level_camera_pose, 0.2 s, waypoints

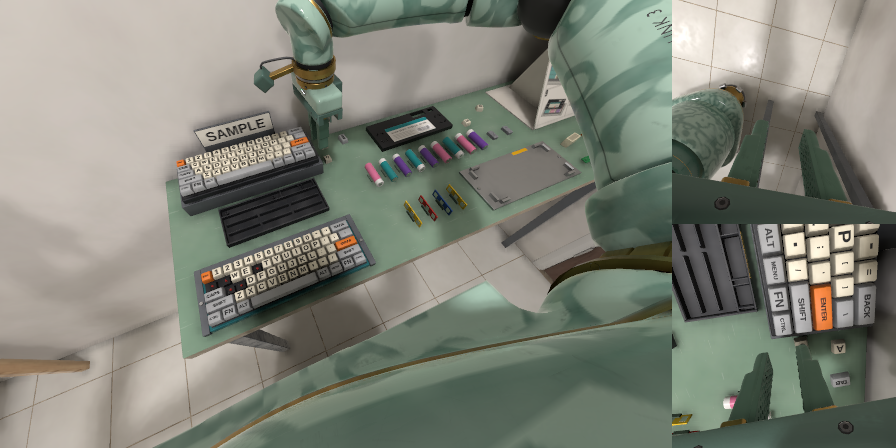R -35 347 409, 0 100 0, -48 0 88, 23. L -504 320 -43, 0 100 0, -41 0 91, 30. Base. Head -24 60. Camera 441, 0 87 50, 100 0 0
R491587352500600500452500588023 L374580239500600500459500591030 B500500500 E500500

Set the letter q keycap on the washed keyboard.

R495596359500600500452500588023
